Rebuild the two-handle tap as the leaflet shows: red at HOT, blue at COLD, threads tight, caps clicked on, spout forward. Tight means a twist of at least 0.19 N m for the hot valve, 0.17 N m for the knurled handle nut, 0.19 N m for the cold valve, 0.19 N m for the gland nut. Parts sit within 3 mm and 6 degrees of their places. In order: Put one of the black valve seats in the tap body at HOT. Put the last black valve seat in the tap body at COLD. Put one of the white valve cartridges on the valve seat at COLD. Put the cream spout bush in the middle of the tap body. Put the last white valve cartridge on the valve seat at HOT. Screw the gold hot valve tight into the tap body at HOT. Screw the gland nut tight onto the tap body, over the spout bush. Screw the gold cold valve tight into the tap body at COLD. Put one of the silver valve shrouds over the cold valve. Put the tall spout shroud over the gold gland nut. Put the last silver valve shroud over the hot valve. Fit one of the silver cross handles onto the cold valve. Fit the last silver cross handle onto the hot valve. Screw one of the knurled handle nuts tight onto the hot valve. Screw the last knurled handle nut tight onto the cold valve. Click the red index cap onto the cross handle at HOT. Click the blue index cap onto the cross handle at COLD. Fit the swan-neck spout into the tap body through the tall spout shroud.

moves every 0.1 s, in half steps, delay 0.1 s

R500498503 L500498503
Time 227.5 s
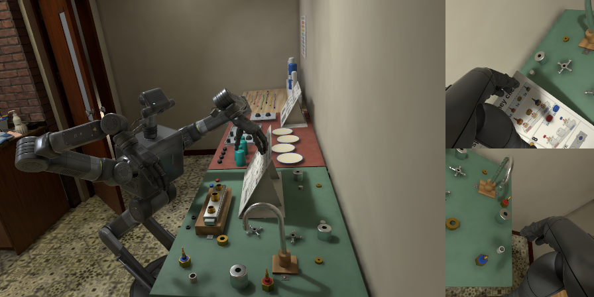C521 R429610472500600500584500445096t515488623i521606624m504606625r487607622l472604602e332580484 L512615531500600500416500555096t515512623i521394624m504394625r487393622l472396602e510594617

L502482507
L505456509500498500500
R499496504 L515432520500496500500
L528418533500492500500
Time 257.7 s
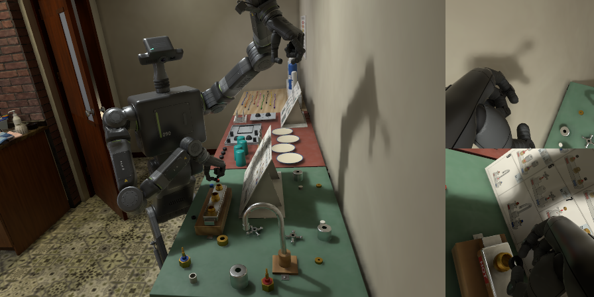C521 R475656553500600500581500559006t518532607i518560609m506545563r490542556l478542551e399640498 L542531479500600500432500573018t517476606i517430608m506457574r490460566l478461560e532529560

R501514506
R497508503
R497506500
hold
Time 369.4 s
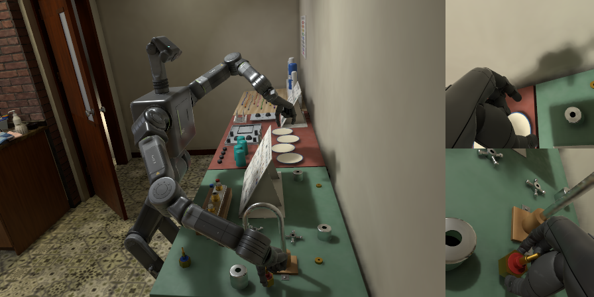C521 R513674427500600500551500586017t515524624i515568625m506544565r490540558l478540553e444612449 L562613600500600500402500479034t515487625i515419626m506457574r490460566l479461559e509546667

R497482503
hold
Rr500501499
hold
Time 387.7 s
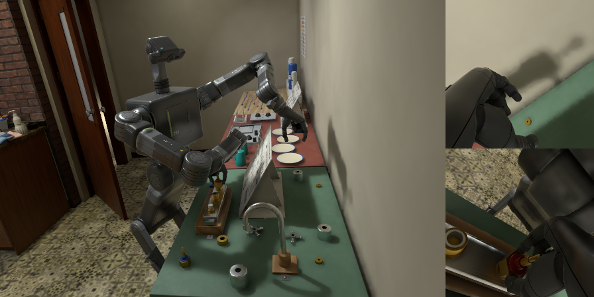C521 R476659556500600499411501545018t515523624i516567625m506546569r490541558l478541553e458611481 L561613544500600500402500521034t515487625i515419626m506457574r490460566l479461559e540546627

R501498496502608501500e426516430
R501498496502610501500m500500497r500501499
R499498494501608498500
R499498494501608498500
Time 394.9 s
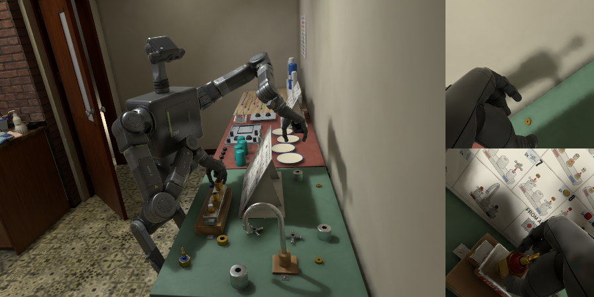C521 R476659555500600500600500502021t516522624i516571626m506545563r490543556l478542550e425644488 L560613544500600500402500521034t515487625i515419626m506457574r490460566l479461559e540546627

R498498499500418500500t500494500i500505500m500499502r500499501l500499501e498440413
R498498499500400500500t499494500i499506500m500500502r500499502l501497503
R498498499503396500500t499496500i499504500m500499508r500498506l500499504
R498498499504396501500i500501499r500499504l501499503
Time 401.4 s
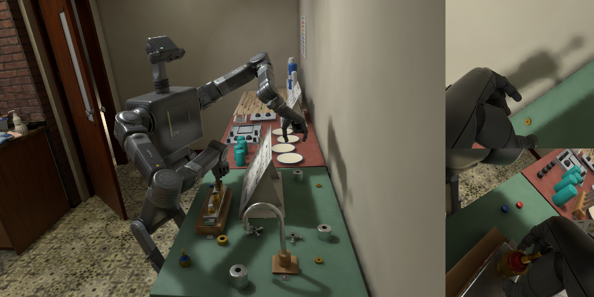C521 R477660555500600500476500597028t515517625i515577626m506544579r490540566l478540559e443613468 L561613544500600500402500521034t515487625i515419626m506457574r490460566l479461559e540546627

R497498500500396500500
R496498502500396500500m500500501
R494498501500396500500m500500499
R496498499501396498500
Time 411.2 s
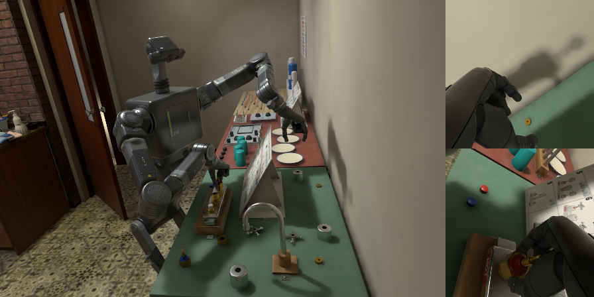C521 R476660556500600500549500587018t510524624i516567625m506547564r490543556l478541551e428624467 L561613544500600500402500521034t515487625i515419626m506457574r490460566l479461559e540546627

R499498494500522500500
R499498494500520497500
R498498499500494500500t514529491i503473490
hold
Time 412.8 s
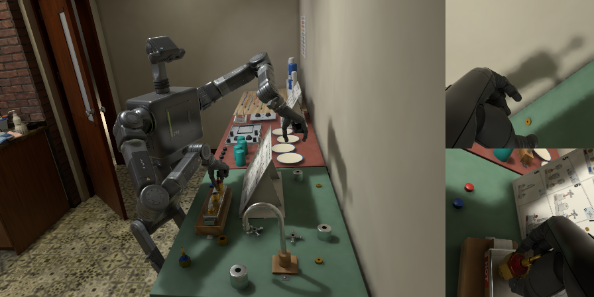C521 R476660556500600501563499578017t509524624i515568625m506546563r490543556l478541551e425627468 L561613544500600500402500521034t515487625i515419626m506457574r490460566l479461559e540546627

R496498499500500500500
hold
hold
hold
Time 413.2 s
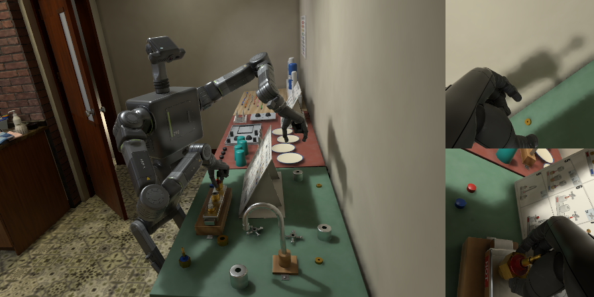C521 R476660556500600501561499580017t509524624i515568625m506545563r490543556l478541551e426627468 L561613544500600500402500521034t515487625i515419626m506457574r490460566l479461559e540546627

Rt514527492i503476492
Rt509512498i501489497
Rt501500500i500501500
Rt501499500
Rt500498500i499501500
R497498500t501498500i500501500
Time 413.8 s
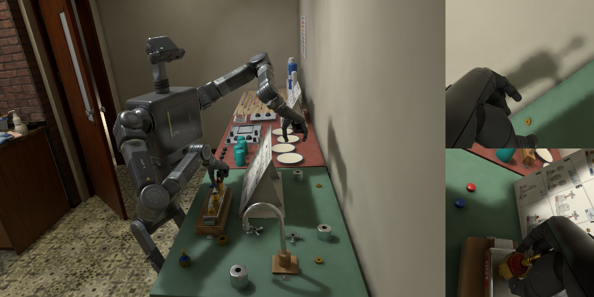C521 R476660555500600501562500579020t509523624i516571626m506546563r490543556l478541551e426627468 L561613544500600500402500521034t515487625i515419626m506457574r490460566l479461559e540546627

Rt501496500i500502500
Rt503493500i500507499m500498505r500499502l500500503
Rt504495500i500508499m500498508r500498506l500499503
Rt504498501i500504500r500499504l501498506
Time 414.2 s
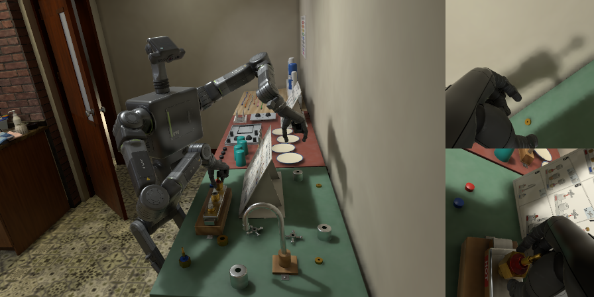C521 R476660555500600501562500578026t510519624i515574626m506545564r490543557l478541551e426627468 L561613544500600500402500521034t515487625i515419626m506457574r490460566l479461559e540546627

Ri500500501m501500507l500499504
Rt502501500i500498500m501499509r500500502l500500503
Rm500499510l500500502
Rt501500500m500501509r500500502
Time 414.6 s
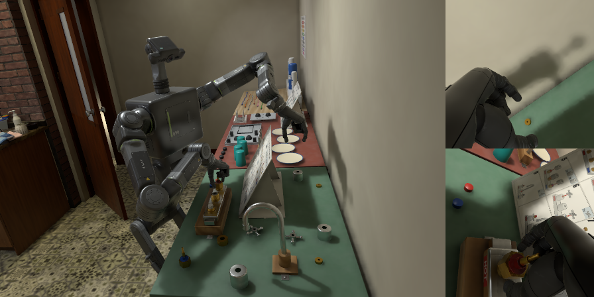C521 R476659555500600501563499578027t514517624i515577625m507541570r490541562l478540557e426627468 L561613544500600500402500521034t515487625i515419626m506457574r490460566l479461559e540546627

Rm499502509r500500502
Rt500498500i499502500m500504509r500500502l501500501
R495496493497504500500m499504509r500500502 L496480499500496500500
R496482479497506500500i500501500m500505509 L488456496500488500500
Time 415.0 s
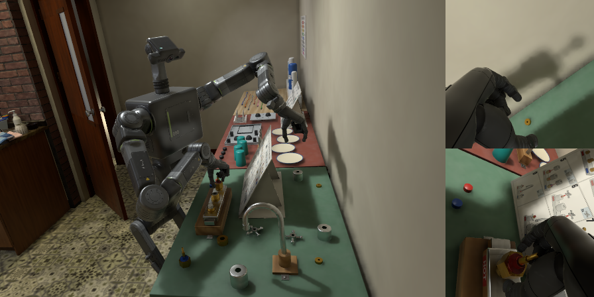C521 R476659554500600501563499577030t515516624i515578625m506543577r490541565l479540559e425627467 L560612544499600500402499520034t515487625i515419626m506457574r490460566l479461559e539546626

R499476448498506499500m499503506r500499501l500499501 L474444484500468500500
R502476412m500501501r500499501 L456450469500446500500
R498484388500504500500m500499496 L444472455501430498500
R496488381 L438490450501422498500e474474376
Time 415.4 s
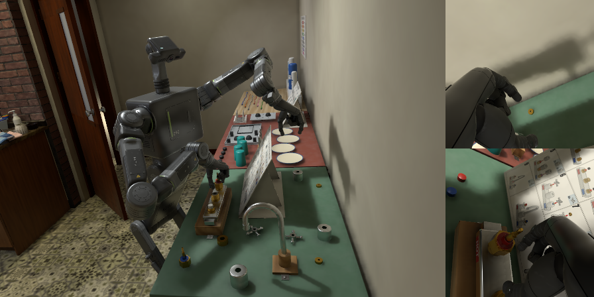C521 R477655542501600500565500576032t515515624i515579625m506545582r490540566l479539560e419621461 L555603540499600499400499492034t515487625i515419626m506457574r490460566l479461559e537540618

R492492383500504500500m500499496 L438506452502420501500e471490376
R488492387 L442516458502422501500e462492382
R484494389500502500500m500499496 L442522461500422500500e457500388
R479496390500504500500m500499497 L443524462500422500500e459514398
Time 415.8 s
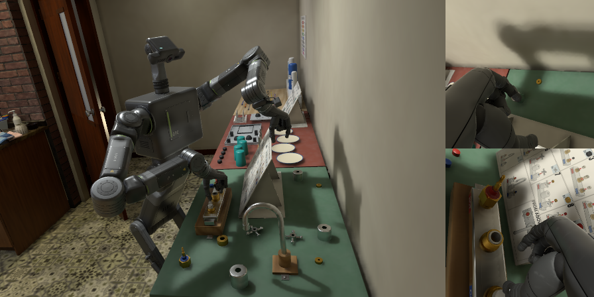C521 R474653513501600500567499574031t515515624i515578625m506544576r490540566l479539560e395605451 L540606529500600499426500433034t515487625i515419626m506457574r490460566l479461559e528537587

R472500392 L443530462500424500500
R467500391500504500500 L445534460500424500500
R461504396 L445536460500426500500e484564431
R454506398499504502500 L446538462499426502500e494582441
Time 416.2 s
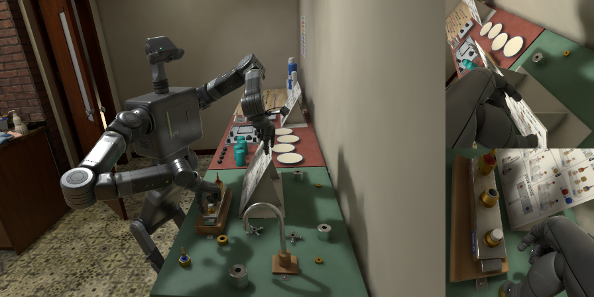C521 R466654490501600501569499572030t515515624i515578625m506543574r490540566l479539560e378595451 L528613520500600500472500404034t515487625i515419626m506457574r490460566l479461559e522546570

R446508402 L445540463499426502500e492580450
R440512405499502502500 L447542464500426500500e487574456
R434518410498504499500 L445542463498426499500e487570462
R429526416 L446546462500426500500e489578473
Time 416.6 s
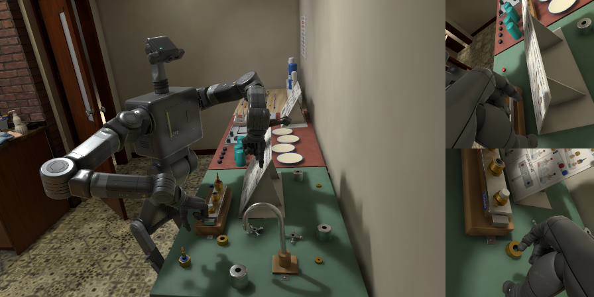C521 R456656472500600500571499570030t515515624i515578625m506543574r490540566l479539560e368589453 L518621512500600500519500402034t515487625i515419626m506457574r490460566l479461559e521558563

R441534437499502502500 L448546463499426502500e492570478
R460538457 L447550464499426502500e494564485
R480528481 L449550464498428499500e498554496
L448552463498428499500e502550501
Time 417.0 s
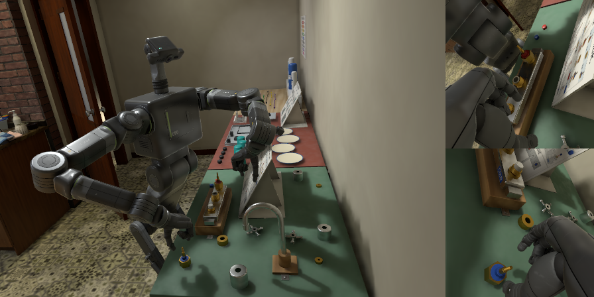C521 R444664459500600500572500569030t515515624i515578625m506543574r490540566l479539560e361585456 L505633503500600501571501430034t515487625i515419626m506457574r490460566l479461559e519576558

L448552463498428499500
L448556463497428500500e510548513
L449556464497430500500e512552517
L451560465497432500500
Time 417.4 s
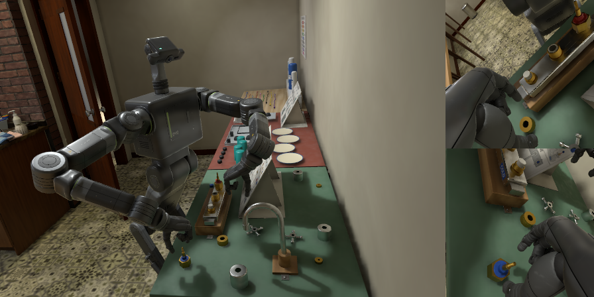C521 R444664459500600500572500569030t515515624i515578625m506543574r490540566l479539560e361585456 L494645495500600501597501475034t515487625i515419626m506457574r490460566l479461559e521586560

R500500503 L451564465497432497500
L451566465497434497500e503552518
L454572468497438500500e497558516
L457578470497442500500e490564515
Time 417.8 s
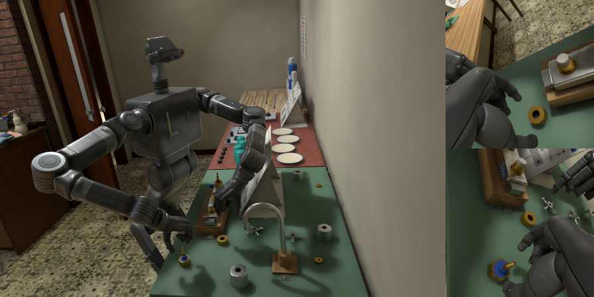C521 R444665459500600500572500569030t515515624i515578625m506543574r490540566l479539560e361585456 L485657488500600501599500517034t515487625i515419626m506457574r490460566l479461559e521594562

L468578476496454499500e485560509
L479570485496472499500
L489548494497486497500
L497520500
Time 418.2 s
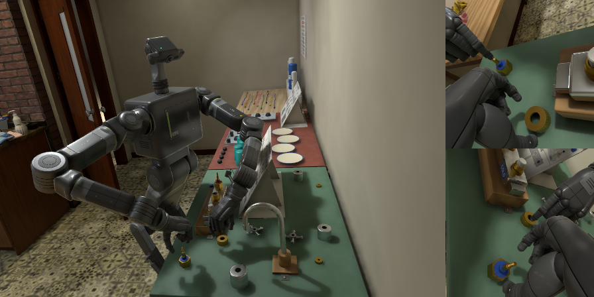C521 R444665459500600500572500569030t515515624i515578625m506543574r490540566l479539560e361585456 L479674483499600501589500545034t515487625i515419626m506457574r490460566l479461559e518607564

hold
hold
hold
hold
hold
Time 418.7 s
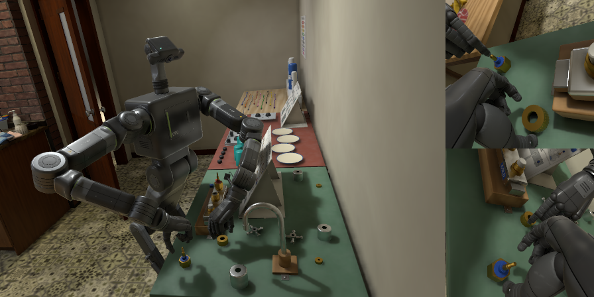C521 R444665459500600500572500569030t515515624i515578625m506543574r490540566l479539560e361585456 L479674483500600500589500545034t515487625i515419626m506457574r490460566l479461559e518607564

R502496504
hold
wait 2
L496514505
L495528506e487526503
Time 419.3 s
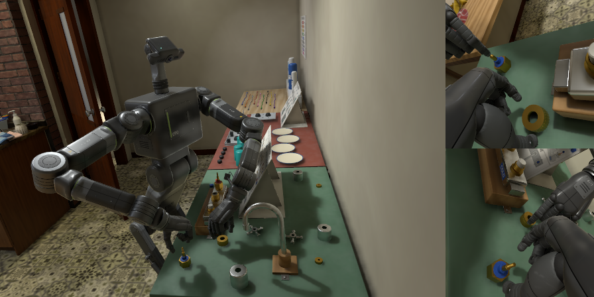C521 R444664460500600500572500569030t515515624i515578625m506543574r490540566l479539560e361585456 L479674483500600500589500545034t515487625i515419626m506457574r490460566l479461559e518607564

L495534506e482534503
L497526503e483528502
L499514502
hold
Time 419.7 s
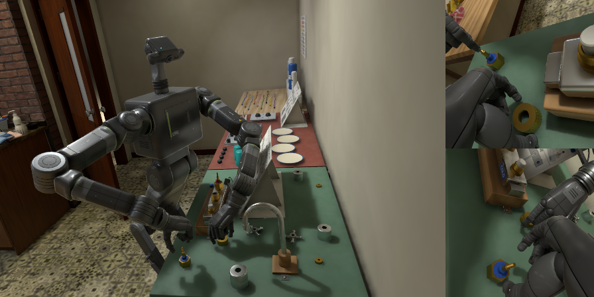C521 R444664460500600500572500569030t515515624i515578625m506543574r490540566l479539560e361585456 L478681484500600500589500545034t515487625i515419626m506457574r490460566l479461559e515613565

L500498503
Lt500496500i500503500
Lt500494500i500505500
Lt500494500
Lt500495500i500506500
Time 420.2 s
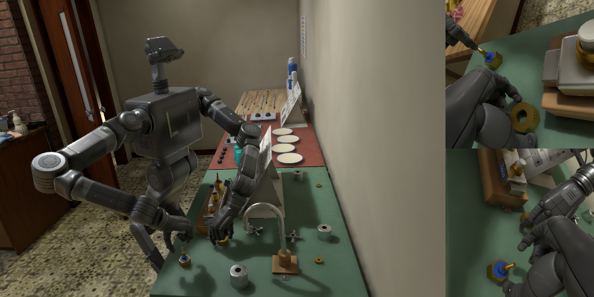C521 R444664460500600500572500569030t515515624i515578625m506543574r490540566l479539560e361585456 L478681484500600500589500545029t515483625i515423626m506457574r490460566l479461559e515613565

Lt500496500i500506500
Lt500496500i500506500
Lt500500499i500502500
Lt501493498i501508498m500500499r500500499l500500499
